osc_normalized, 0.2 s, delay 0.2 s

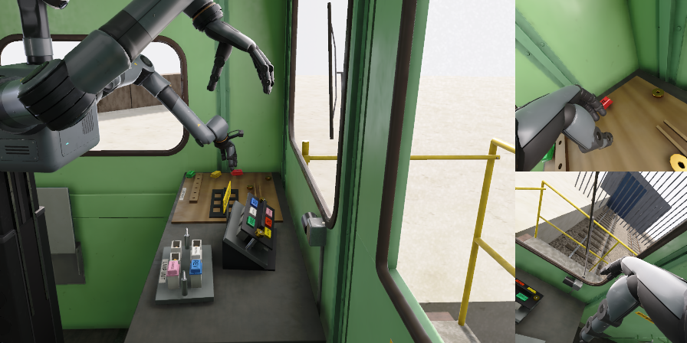R 561 -151 518, 0 0 -100, 100 0 0, 96, tips 17 -13 122, 29 106 123, 6 107 125, -18 107 121. L 450 663 82, 16 0 -99, 2 -100 0, 33, tips 17 -22 124, 26 -71 125, 6 -72 125, -13 -41 66. Base. Camera 655 -1095 639, -5 95 -31, 100 6 1

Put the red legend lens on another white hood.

[0.000, 0.000, 0.000, 0.000, 0.000, 0.000, -1.00, 0.000, 0.000, 0.000, 0.000, 0.000, 0.000, 0.000, 0.000, 0.000, 0.000, 0.000, 0.000, 0.016, 0.163, -0.032, -0.003, -0.003, 0.102, 0.31, 0.000, 0.000, 0.000, 0.000, 0.000, 0.000, 0.000, 0.000, 0.000, 0.000, 0.000, 0.000, 0.000, 0.000, 0.000]
